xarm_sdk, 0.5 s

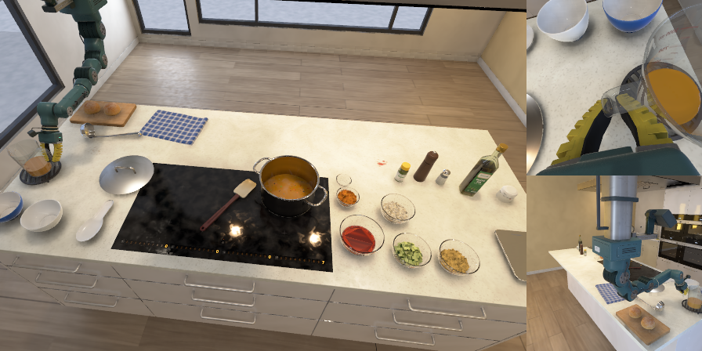R 685 28 985, 60 2 -80, 7 -100 3, 6. Base. Camera 1520 1118 1985, -66 -8 -75, -13 99 1
arm.set_servo_cartesian([685.5, 28.4, 985.3, 177.7, -36.8, 5.4])
arm.set_gripper_position(53)
base.move(0.0, 0.0, 0.0)

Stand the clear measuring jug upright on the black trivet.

arm.set_servo_cartesian([684.6, 28.8, 982.3, 179.1, -36.8, 4.1])
arm.set_gripper_position(259)
